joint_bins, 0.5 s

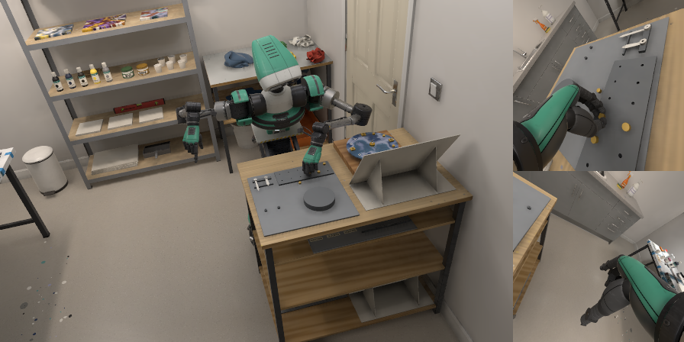R joints 118 106 -71 121 83 -90 32, 400 -475 177, -1 0 -100, 94 -35 0, 70, tips 15 -12 123, 16 102 125, 6 44 74, -10 40 66, -22 39 60. L joints 88 39 -68 107 70 -70 20, 543 27 31, -1 0 -100, -70 71 1, 6, tips 16 -36 124, 23 -57 125, 6 -57 125, -9 -40 61, -21 -40 55. Torso joints 157. Base. Camera 2097 -416 1246, -80 10 -59, 21 97 -12

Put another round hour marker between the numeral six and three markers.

128 128 128 128 128 128 128 185 128 128 128 128 128 128 128 128 128 128 128 128 128 128 128 132 127 131 127 132 123 128 0 128 128 128 128 128 128 128 128 128 127 128 125 127 127 126 128 128 128 128
